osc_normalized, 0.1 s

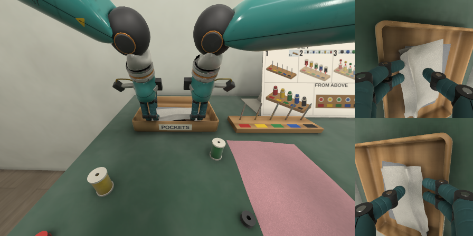R 560 -37 67, 46 4 -89, -89 -4 -46, 26, tips 0 -22 146, 12 21 147, -12 21 147. L 555 104 65, 45 0 -89, 89 4 45, 27, tips 0 22 145, 12 -22 147, -12 -22 147. Base. Head 3 32. Camera 198 5 259, 85 5 -53, 5 -100 0

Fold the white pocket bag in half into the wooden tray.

[-0.047, -0.002, 0.050, -0.001, 0.040, 0.000, 0.50, 0.000, -0.018, 0.000, 0.000, 0.012, 0.000, 0.000, 0.008, -0.002, -0.046, 0.002, 0.042, -0.004, 0.030, 0.000, 0.45, 0.000, 0.013, 0.000, 0.000, -0.009, -0.002, 0.000, -0.006, 0.004, 0.000, 0.000, 0.000, 0.000, 0.000]
